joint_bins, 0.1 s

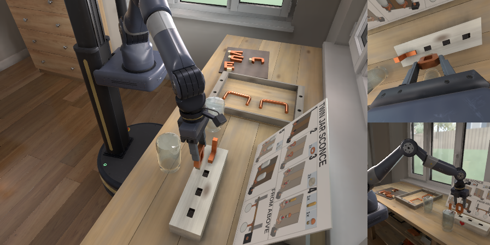R joints 54 57 53 7 62 131, 450 -491 147, 17 -5 -98, -13 -99 3, 53. Torso joints 497. Base. Camera 530 -987 695, -19 73 -66, 97 24 -1

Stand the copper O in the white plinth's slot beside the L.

127 130 125 128 129 128 102 128 128 128 128
